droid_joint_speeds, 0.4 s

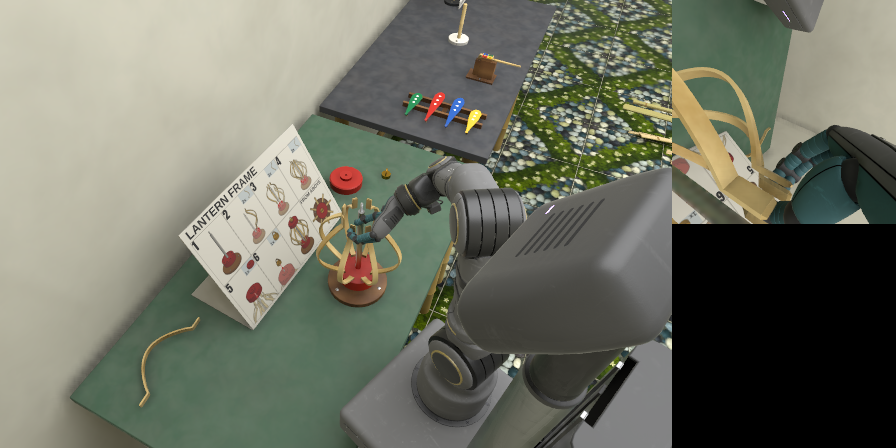R joints 5 6 -39 125 -121 -82 -27, 395 -77 258, 79 24 -56, -38 92 -14, 15, tips 13 25 104, 18 53 105, 6 53 105. Torso joints 583. Base. Camera -56 413 1066, 46 -44 -77, -69 -72 0

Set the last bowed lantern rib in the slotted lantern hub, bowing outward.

[0.00, -0.02, 0.00, -0.01, -0.01, 0.00, 0.03, 0.82, 0.000, 0.000, 0.000, 0.004, 0.001, 0.002, -0.003, 0.002, 0.003, 0.000, 0.000, 0.000, 0.000]
